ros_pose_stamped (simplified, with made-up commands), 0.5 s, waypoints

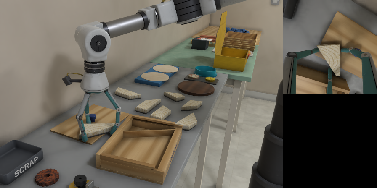R 550 178 17, 1 1 -100, -3 -100 -1, 90, tips 0 -52 200, 45 26 199, -45 26 199. Base. Camera 97 818 463, 39 -84 -37, -90 -43 4
pose: {position: {x: 0.5495, y: 0.1775, z: 0.0169}, orientation: {x: -1.000, y: 0.017, z: -0.004, w: 0.003}}
gripper: {position: 0.0904}
thumb: {thumb_x: 0.0000, thumb_y: -0.0517, thumb_z: 0.1996}
index: {index_x: 0.0446, index_y: 0.0261, index_z: 0.1991}
middle: {middle_x: -0.0445, middle_y: 0.0258, middle_z: 0.1995}
base: {forward: 0.0000, left: 0.0000, turn_left: 0.000}

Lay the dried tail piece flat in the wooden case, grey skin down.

pose: {position: {x: 0.5494, y: 0.1776, z: 0.0136}, orientation: {x: -1.000, y: 0.017, z: -0.003, w: 0.003}}
gripper: {position: 0.0619}
thumb: {thumb_x: 0.0000, thumb_y: -0.0327, thumb_z: 0.1991}
index: {index_x: 0.0319, index_y: 0.0180, index_z: 0.1999}
middle: {middle_x: -0.0325, middle_y: 0.0188, middle_z: 0.1995}
